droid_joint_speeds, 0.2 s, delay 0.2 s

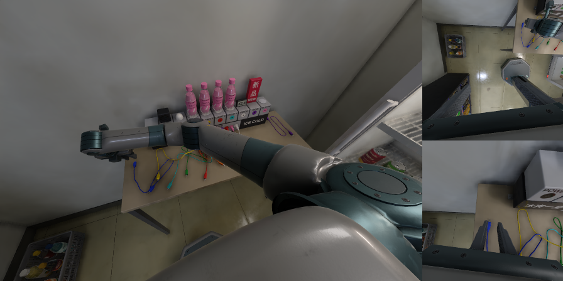R joints 66 -9 -80 71 39 -94 89, 663 155 82, 39 -11 -92, -25 -97 1, 27. L joints -3 122 21 106 -50 100 -154, 405 478 504, -12 -4 -99, 3 -100 3, 128. Torso joints 813. Base. Head -27 50. Camera 124 -30 684, 58 -29 -76, -45 -89 0

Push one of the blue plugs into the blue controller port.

[-0.01, -0.01, 0.00, -0.03, -0.01, 0.02, -0.01, 0.79, 0.00, 0.00, 0.00, 0.00, 0.00, 0.00, 0.00, 0.00, 0.000, 0.000, 0.000, 0.00, 0.00, 0.00]
